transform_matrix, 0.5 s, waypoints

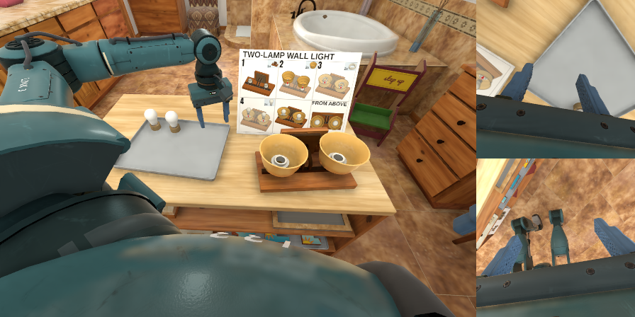R 340 -180 284, 0 0 -100, 0 -100 0, 110. L 425 398 148, 1 0 -100, -85 53 -1, 66. Base. Head 38 49. Camera 91 48 517, 52 40 -75, 61 -79 0
right matrix: 1.000 0.000 0.000 0.340 0.000 -1.000 0.001 -0.180 0.000 -0.001 -1.000 0.284; gripper: 0.110
left matrix: -0.525 -0.851 0.006 0.425 -0.851 0.525 -0.002 0.398 -0.002 -0.006 -1.000 0.148; gripper: 0.066
base: 0.000 0.000 0.000
head: 0.656 0.854

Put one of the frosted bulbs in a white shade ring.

right matrix: 1.000 0.000 0.000 0.340 0.000 -1.000 0.001 -0.180 0.000 -0.001 -1.000 0.283
left matrix: 0.039 -0.999 0.002 0.393 -0.999 -0.039 -0.006 0.586 0.006 -0.002 -1.000 0.125
